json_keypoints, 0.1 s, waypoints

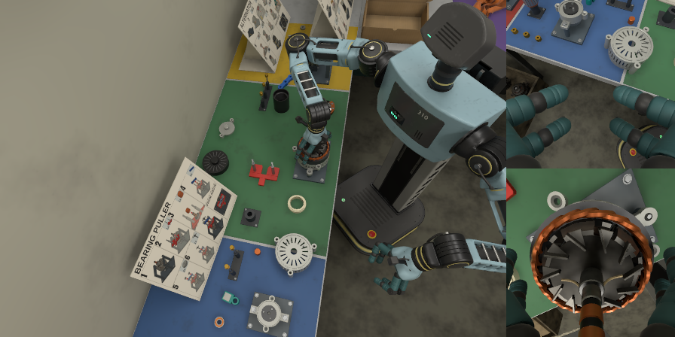R 337 -190 110, 1 -2 -100, -97 -26 -1, 112, tips 19 -79 123, 19 78 124, -19 78 124, -19 -78 124. L 491 298 236, 61 -29 -74, -43 -91 0, 38, tips 19 27 111, 19 -27 112, -19 -27 112, -19 27 112. Base. Camera 768 322 1198, -15 -46 -88, -85 51 -12
{"right": {"points": [335.3, -187.5, 230.0, 400.5, -172.4, 110.5, 273.4, -206.9, 109.4], "thumb": [19.0, -78.6, 123.1], "index": [18.6, 78.4, 123.9], "middle": [-18.6, 78.0, 123.7], "ring": [-18.6, -78.1, 123.6]}, "left": {"points": [418.2, 332.5, 325.3, 478.6, 272.1, 236.2, 503.3, 324.5, 236.2], "thumb": [18.5, 27.0, 111.3], "index": [18.6, -27.0, 111.7], "middle": [-18.6, -27.1, 111.8], "ring": [-18.6, 26.9, 111.8]}, "base": [0.0, 0.0, 0.000]}

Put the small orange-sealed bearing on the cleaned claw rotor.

{"right": {"points": [335.4, -188.3, 264.1, 400.5, -172.8, 144.8, 273.5, -207.5, 143.5], "thumb": [18.2, -78.3, 122.7], "index": [18.6, 78.2, 124.0], "middle": [-18.6, 77.9, 123.8], "ring": [-18.6, -78.4, 122.8]}, "left": {"points": [418.2, 332.1, 325.0, 478.9, 272.0, 235.8, 503.5, 324.2, 236.1], "thumb": [18.5, 27.4, 111.4], "index": [18.6, -27.0, 111.6], "middle": [-18.6, -27.5, 111.6], "ring": [-18.6, 27.4, 111.5]}, "base": [0.0, -0.3, 0.001]}
